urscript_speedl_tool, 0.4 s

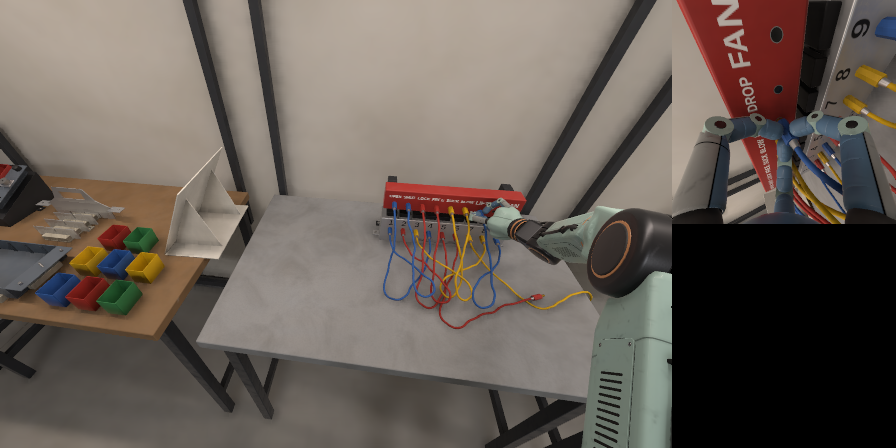R 451 535 664, -13 39 91, -54 75 -40, 11, tips 0 -10 129, 13 8 131, -13 9 131. Base. Camera 1565, 0 66 75, 100 0 0

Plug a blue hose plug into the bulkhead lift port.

speedl(in_tool([-0.002, 0.002, -0.002, 0.00, 0.00, 0.00]), a=5)
rq_move(218)
set_thumb([0.000, -0.019, 0.000])
set_index([0.065, 0.025, 0.043])
set_middle([-0.064, 0.027, 0.046])
set_base([0.000, 0.000, 0.000])
